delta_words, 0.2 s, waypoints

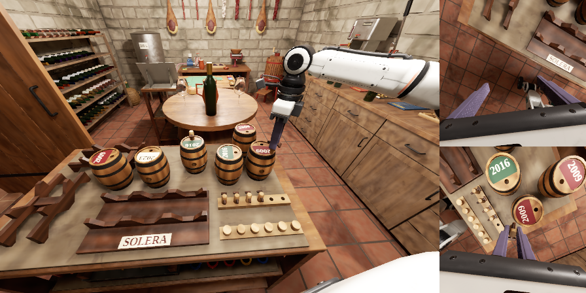R 194 319 413, 0 100 0, 54 0 84, 19. L -450 290 23, 0 100 0, 77 0 63, 128. Base. Head -19 39. Camera 560, 0 63 78, 100 0 0

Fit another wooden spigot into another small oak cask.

R left 3 up 10 away 29 cw 25 close 19 L right 0
